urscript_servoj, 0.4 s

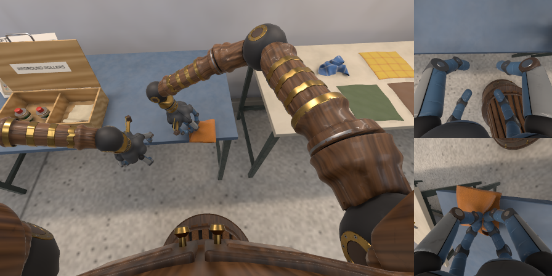R joints -3 90 -124 80 93 -83 38, 623 29 41, -1 -45 -89, 72 62 -32, 3, tips 0 -12 175, 13 1 174, 2 11 173, -11 -3 173. L joints 62 92 -130 138 -143 62 48, 499 276 59, 34 0 -94, 66 -71 24, 90, tips 0 55 179, 55 0 179, 0 -55 179, -55 0 179. Torso joints 368. Base. Camera 105 0 797, 51 -4 -86, -7 -100 0
servoj([-0.0567, 1.5694, -2.1712, 1.3884, 1.6250, -1.4425, 0.6642]) # right
rq_move(251) # right
set_thumb([0.000, -0.012, 0.175]) # right
set_index([0.013, 0.001, 0.174]) # right
set_middle([0.002, 0.011, 0.173]) # right
set_ring([-0.011, -0.003, 0.173]) # right
servoj([1.0887, 1.6069, -2.2704, 2.4070, -2.5036, 1.0824, 0.8321]) # left
rq_move(138) # left
set_thumb([0.000, 0.055, 0.179]) # left
set_index([0.055, 0.000, 0.179]) # left
set_middle([0.000, -0.055, 0.179]) # left
set_ring([-0.055, 0.000, 0.179]) # left
set_torso([0.368])
set_base([0.000, 0.000, 0.0000])

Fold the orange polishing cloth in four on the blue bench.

servoj([-0.0843, 1.5532, -2.1781, 1.3567, 1.6163, -1.4539, 0.6609]) # right
rq_move(255) # right
set_thumb([0.000, 0.002, 0.165]) # right
set_index([-0.009, 0.000, 0.159]) # right
set_middle([0.000, -0.009, 0.159]) # right
set_ring([0.009, 0.000, 0.159]) # right
set_thumb([0.000, 0.054, 0.179]) # left
set_base([0.000, 0.000, 0.0002])
